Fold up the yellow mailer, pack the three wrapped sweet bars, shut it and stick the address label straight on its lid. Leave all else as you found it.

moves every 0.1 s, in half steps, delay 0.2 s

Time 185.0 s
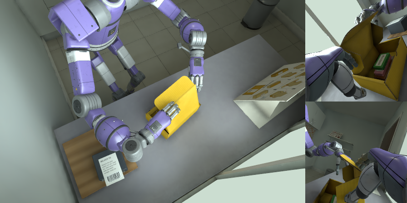C565 R514688323539568562560430539080t515500624i521596625m504594625r487595622e430686329 L547704365500591459500541591062t515492624i521415626m504414625r487414622e540700473

R486512513i499491501 L494508507500502500500
R483514516500500500500 L494510509500504500500
R483514516i500491501 L494510509
R484516514502498499500t500504500i500496500m500499500r500495500 L496510507500502500500
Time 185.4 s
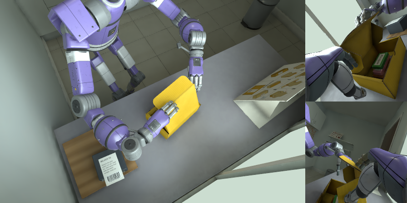C565 R512689325539568562559430539080t515499625i521595625m504594625r487595622e429688330 L547705366499591459501541591062t515492624i521415625m504414625r487414622e539701474

R484518512502496499500t500508501m500498500 L496510507i500498500
R484520512502494499500 L496512507
R487518511500494498500i500494501m500497500r500497500 L497512505
R492510506t501503500i500494501
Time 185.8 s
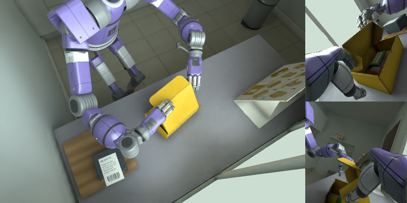C565 R509692328538567564558429540077t514502625i521595625m504593625r487590622e425691332 L546707368499591459502541591062t515492624i521415625m504414625r487414622e539701477

Rt501501500
Rt501500500i500496501
Rt501499500m500501500
R498502501499502504500t501498499i500497500 L506498501500502498500t500503500i501495500m500497500r500497500
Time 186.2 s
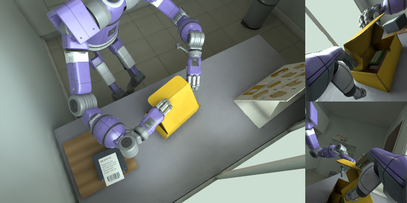C565 R507694329538566565556428541074t515504625i521595625m504591625r487588622e424692332 L545708368499591459502541591062t515492624i521415625m504414625r487414622e538701478

R492502506491504512500i500497500 L531490506504508491500t500509500i501488500m500491500r500491500
R485500511482508520500 L558480509509514482500t500511500i501484499m500489500r500489500
R483498510477510525500e456476485 L569478505512518478500
R483498510478508527500i500498500e461472484 L566482494510520478500i499498500r500496500
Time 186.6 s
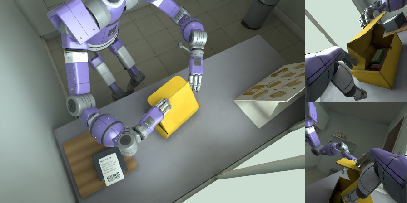C565 R507694330536569563559431542078t515501624i521595625m503592625r487588622e422692332 L548707369500592460505540592070t515495624i521409625m504410625r487410622e540700478

R487498509478508527500e472470482 L559490472509524480500i499503501
R491498510480506528500t500499500m501500500r500506500 L546502450507528481500
R492496508480506528500 L539510429507532481500
R494496509482506530500m501500500 L534514416507534481500i500501500
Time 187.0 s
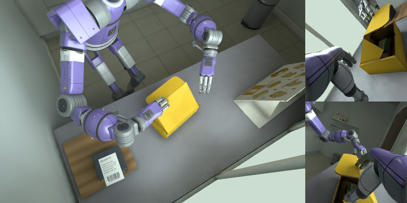C565 R503694332523585547575453547078t515501624i521594625m503594625r487588622e415687329 L563704366510594467527530592086t515504624i521401625m504403625r487402622e548691472

R496498509482506530500 L534516408504536483500
R496498507482504528500 L530516417504532485500
R497498503489502518500 L517510449503520488500
Rm500498500 L506504483
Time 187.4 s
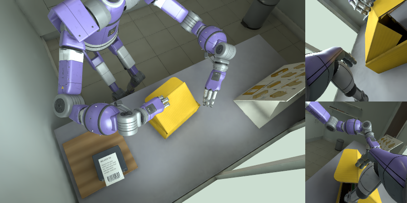C565 R501694333506594535585477548079t515500624i521594625m504596625r487594622e414681326 L570707349513594467552522583086t515504624i521403625m504403625r487402622e550685451

hold
Ri500500501m500497501
hold
R501500502500500506500 L497502497
